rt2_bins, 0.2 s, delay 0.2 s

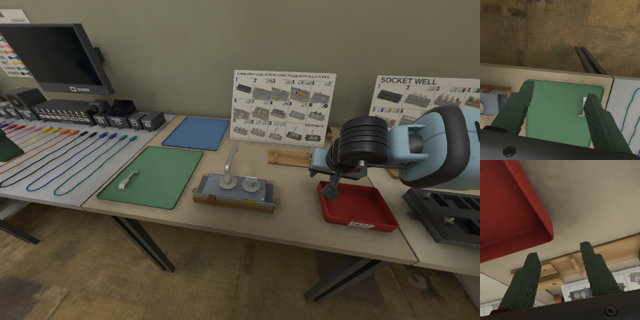R 541 -267 78, 46 -17 -87, 35 94 1, 45. L 402 298 305, 1 0 -100, 34 94 0, 56. Base. Camera 223 -5 419, 76 -4 -65, -5 -100 0

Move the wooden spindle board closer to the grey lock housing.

0 128 128 128 128 128 128 151 128 128 128 128 128 128 124 142 107 135
